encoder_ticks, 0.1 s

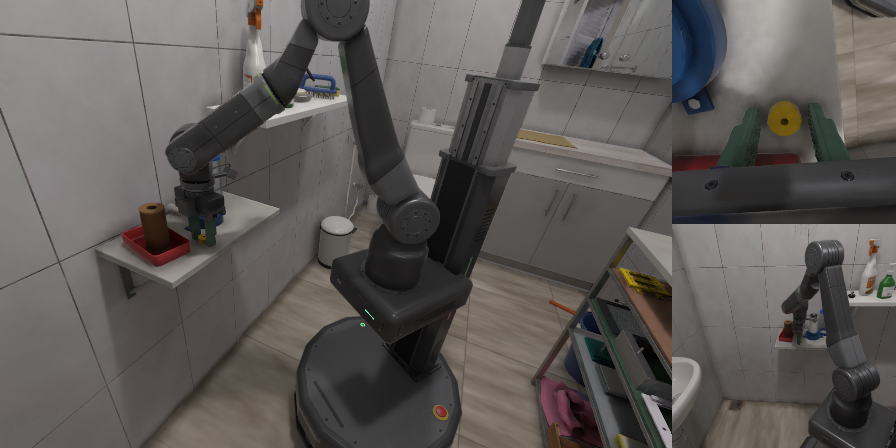R joints 23 36 92 0 52 -49, 465 -244 14, 0 0 -100, -44 90 0, 41. Torso joints 305. Base. Camera 593 442 443, -52 -70 -49, -83 55 11
2312,2463,3092,2050,2635,1488,41,305,0,0,2048

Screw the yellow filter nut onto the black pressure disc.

2312,2463,3091,2050,2639,1488,15,305,0,0,2048
